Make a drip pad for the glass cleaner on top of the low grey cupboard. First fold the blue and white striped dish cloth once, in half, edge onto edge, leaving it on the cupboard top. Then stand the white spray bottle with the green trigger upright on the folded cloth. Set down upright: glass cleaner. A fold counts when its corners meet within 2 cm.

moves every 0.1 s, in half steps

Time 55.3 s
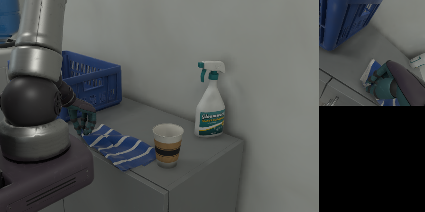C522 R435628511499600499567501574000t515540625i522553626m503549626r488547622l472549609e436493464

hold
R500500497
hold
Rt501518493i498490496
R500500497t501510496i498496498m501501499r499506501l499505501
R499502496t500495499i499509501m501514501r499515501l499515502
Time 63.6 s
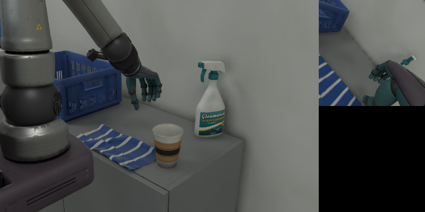C522 R486593494511599508544488589044t514516624i521575626m504576626r487577622l471576610e434477421

R529454510524466486500
R539446517517466492500
R546440522506466498500
R559432530497464502500
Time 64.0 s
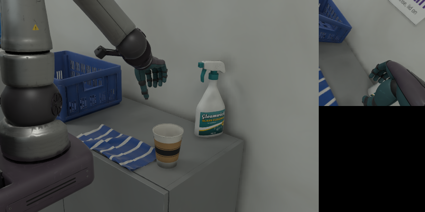C522 R492585497515596523523474594047t515515625i521578625m504577625r487578622l473580609e435477422

R570422534491462505500
R578414538488462504500
R582412539487460506500
R585416540488460504500
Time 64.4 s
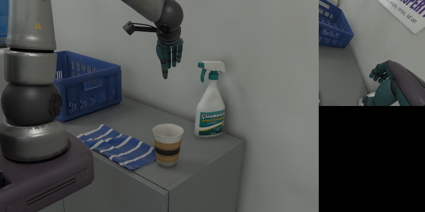C522 R504571504508597521501479598047t515515625i521578625m504577625r487578622l473580609e439479432

R586422541488460504500
R586436541487460503500
R588454540486460501500e590560597
R589474539487458500500e602572590
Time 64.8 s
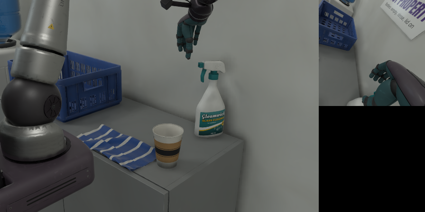C522 R519558512501599514477487597047t515515625i521578625m504577625r487578622l473580609e452487450

R591492538486458498500e613586579
R591502535486460498500e624596563
R590510533485460497500
R571510525489468499500
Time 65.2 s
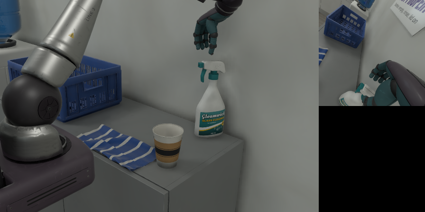C522 R537557519499600503451497587047t515515625i521578625m504577625r487578622l473580609e473503462

R541506513
hold
hold
hold
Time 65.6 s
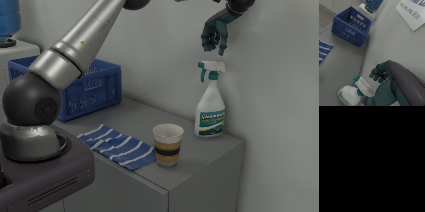C522 R543558520499600500444500583047t515515625i521578625m504577625r487578622l473580609e481511464

hold
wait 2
R497500500
hold
hold
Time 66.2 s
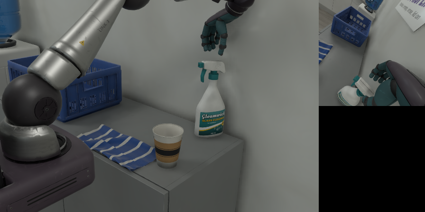C522 R542558521499600500444500583047t515515625i521578625m504577625r487578622l473580609e481511464

hold
hold
R502518506499502498500
R507538515499504498500
R506556518
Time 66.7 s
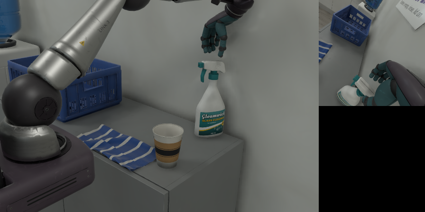C522 R543561522500600500445500584047t515515625i521578625m504577625r487578622l473580609e481512465

R506560513
R501562504
R500560500
R499542498
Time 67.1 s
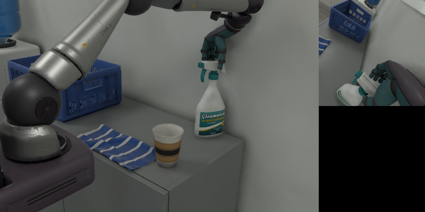C522 R544572524500600499446500584047t515515625i521578625m504577625r487578622l473580609e482514467

hold
R498504497
hold
hold
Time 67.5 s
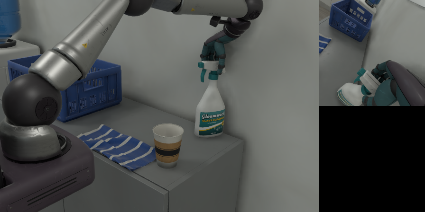C522 R544575524500600499446500584047t515515625i521578625m504577625r487578622l473580609e482515467

Rt500507500i500496500m500495500r500495500l500496500
hold
Rt500506500i500495500m500495500r500495500l500496500
Rt500505500i500496500m500495500r500495500l500496500
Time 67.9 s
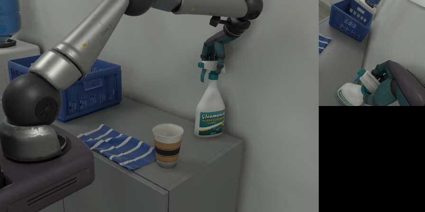C522 R544575524500600499446501584037t515521625i521574625m504573625r487574622l473576609e482515467

Rt500505500i500496500m500495500r500495500l500496500
Rt500505500i500496500m500495500r500495500l500496500
Rt500505500i500496500m500495500r500494500l500496500
Rt499505499i500496500m500495500r500494500l500495500
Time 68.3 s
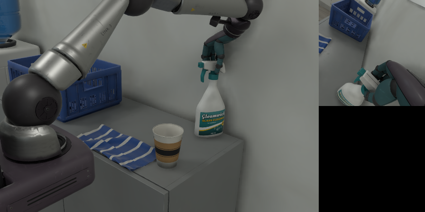C522 R544575524500600499446501584025t516528625i521569625m504566625r487567622l473571609e482515467

Rt499505500i500496500m500495500r500494500l500495500
Rt500501500i500499500m500499500l500494500
Rt501512496i500495498m500497498
Rt502523491i500489496m500494497
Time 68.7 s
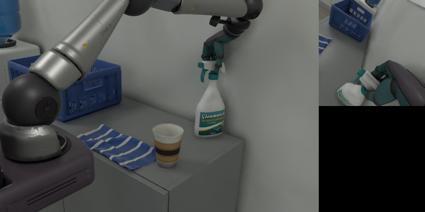C522 R544575524500600499446501584021t515530625i521567625m504564626r487562622l473564609e482515467

Rt503530487i499484495m500492496r501496498
R500498497t503528488m500491496r501495498
Rt502527489l500499500
Ri500483495
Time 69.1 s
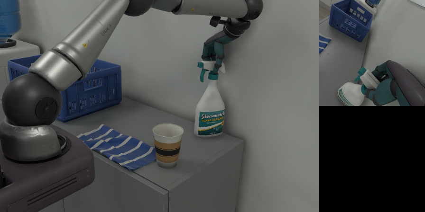C522 R544575524500600499446500584018t516533624i520567625m503564625r488561621l473563609e482515467

Rm501491497
hold
hold
R499494498
R499492498
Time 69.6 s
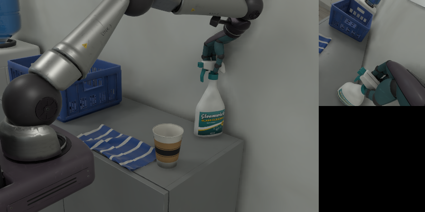C522 R544575524500600499446501584018t517532624i521567625m504564625r488561621l473562609e482515467

R499488498
R499482496
R499474496e498500501
R498466497502502499500e497498502
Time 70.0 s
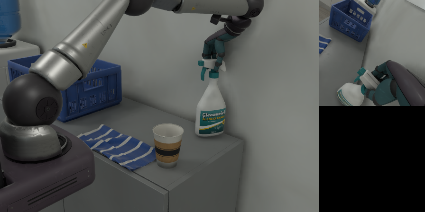C522 R544573524500600499446501584018t516532624i521567625m504564625r488561621l473562609e482514467

R497460500
R497454500
R498464497
R499478496
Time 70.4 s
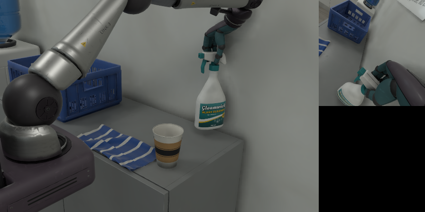C522 R544567524500600500446500584018t516532624i521567625m504564625r488561621l473562609e481513466

hold
Rt500527489
hold
hold
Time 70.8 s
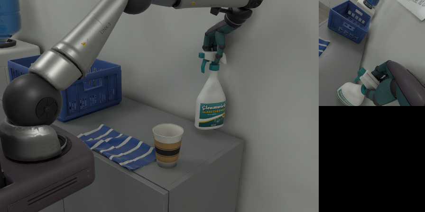C522 R544567524500600500447500585018t516532624i521567625m504564625r488561621l473562609e481513466

hold
R498492497
hold
hold
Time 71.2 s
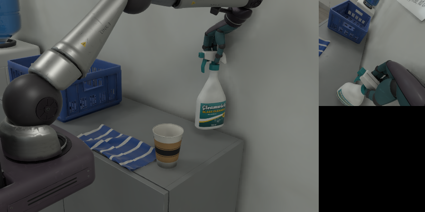C522 R544567524500600500447500585018t516532624i521567625m504564625r488561621l473562609e481513466

R498494497
hold
hold
R462486494500514500500
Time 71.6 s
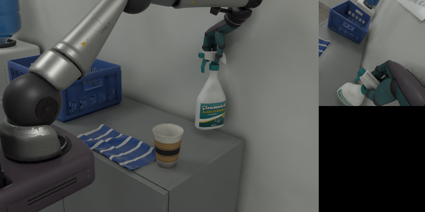C522 R544567524500600500447500585018t516532624i521567625m504564625r488561621l473562609e481513466

R426480490500530500500
R395474486500540500500
R388474484500544500500
R391478485500544500500e374422460
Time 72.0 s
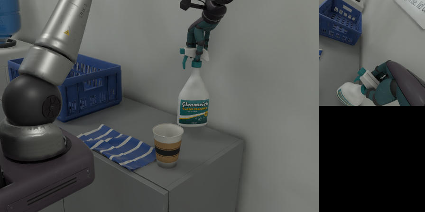C522 R529564523500600500465500594018t516532624i521567625m504564625r488561621l473562609e462498463

R395478484500544500500
R397482480500544500500
R399484476502546499500
R398490468500546500500
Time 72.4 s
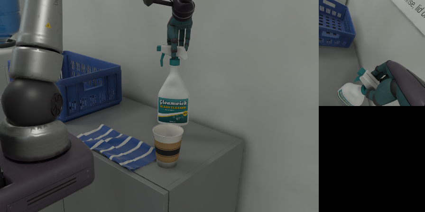C522 R508562519500600500496500600018t516532624i521567625m504564625r488560621l473562609e442486451

R398494461500544500500
R401498456500544500500
R404500453500544500500
R414500459500540500500
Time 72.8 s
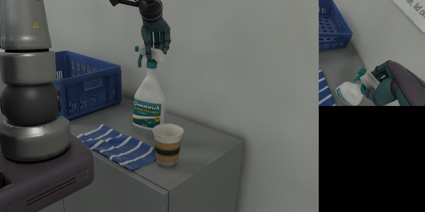C522 R490562512500600499523501597018t516532624i521567625m504564625r488561621l473562609e431478428

R424500466500536500500
R431500471500532500500
R431502471500534500500t499527489m501490496r500497499
R430502469502536499500e515506429
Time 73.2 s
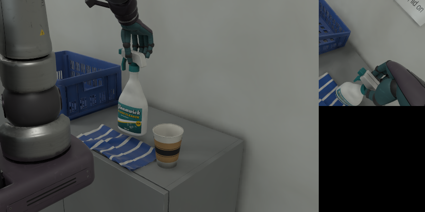C522 R479564507499600499540501592018t516532624i521567625m504564625r488561621l473562609e437478406

R442508472502530499500e501504456
R460516478502520499500e495504481
R478526489e496502501
R491532495e495500517
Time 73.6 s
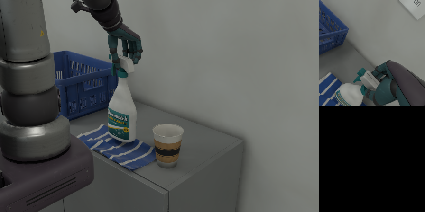C522 R470568503500600500553500585018t515532624i521566625m505564626r487561621l473562609e437478401

R498530497e496498521
R500524497e496498518
R500516497e497500515
R502512496e497500512
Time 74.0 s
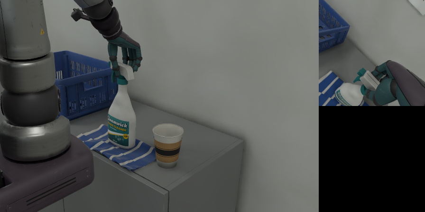C522 R470573503500600500553500585018t515532624i521566625m505564626r487561621l473562609e436478404

R500506497e499500508
Re501500504
hold
hold
R500502497t501523491i500487496m500492496r500497499
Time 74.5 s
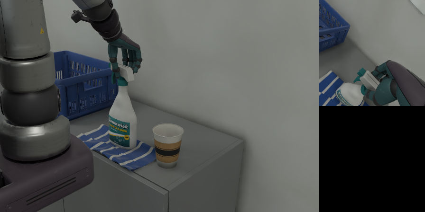C522 R470574503500600500553500585018t515532624i521566625m505564626r487561621l473562609e436477405

Rt500510497i500494498m500496498r500499500
Rt500499500i500501500m500501500r500501500l500501500
R499502496t500497500i500503500m500503500r500503500l500503500
Rt499496500i500505500m500505500r500505500l500505500
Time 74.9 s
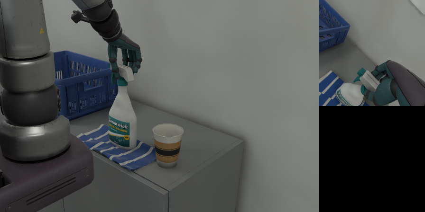C522 R470574503500600500553500585023t516529624i521568625m505565625r487563621l472563609e436477405

Rt499485500i500514500m500510500r500516500l500513501
Rt499479500i500519500m500518500r500521500l500520500
Rt500483500i500512500r500517500
Rm500510500l501508499
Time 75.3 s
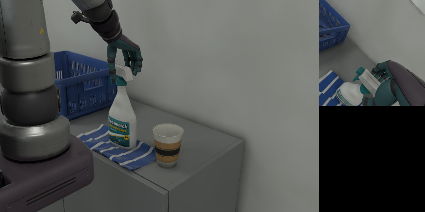C522 R470575503500600500553500585059t515510624i521586625m505582625r487583622l472583610e436477405

Rt500498500l500504499
Rl500503500
hold
Rl500501500
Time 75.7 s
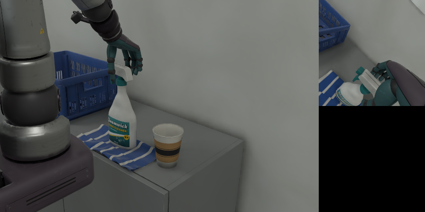C522 R470575503500600500553500585063t515508624i521586625m505586625r487586622l472588609e436477405

Rm499500500
hold
hold
R502496499
R502476499
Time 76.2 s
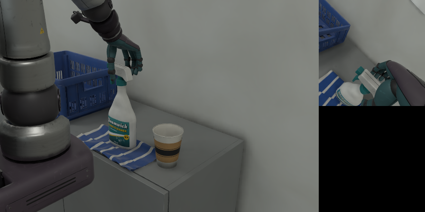C522 R470575503500600500553500585063t515508624i521586625m504586625r487586622l472588609e436477405

R502448499
R505426496
R509416495
R522412493
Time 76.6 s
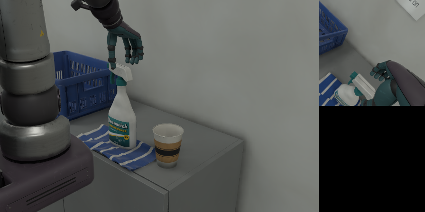C522 R471564503500600500553500585063t515508624i521586625m504586625r487586622l472588609e437478399

R537408491e515510468
R551404490e514508476
R560404488e512506486
R548430490
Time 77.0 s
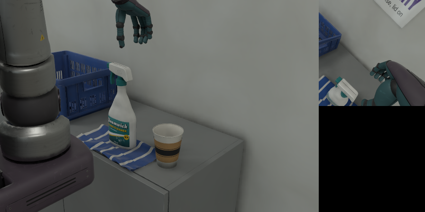C522 R479547502500600500553500585063t515508624i521586625m504586625r487586622l472588609e440480394

R528462493
hold
hold
hold
